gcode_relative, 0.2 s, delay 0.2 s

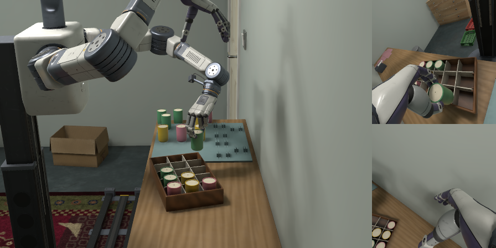R 519 -247 549, 0 0 -100, 100 0 0, 96, tips 15 -12 123, 21 106 124, 4 106 125, -13 107 122, -28 104 102. L 515 1 165, -1 0 -100, 64 77 0, 39, tips 15 -19 124, 24 -73 125, 6 -73 125, -10 -42 56, -22 -42 51. Base. Camera 393 -1598 786, 5 94 -34, 100 -6 -2

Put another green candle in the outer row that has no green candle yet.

T2 G91 G1 X4.1 Y-44.8 Z-1.6 A0.1 B0.3 C1.6 S24.5
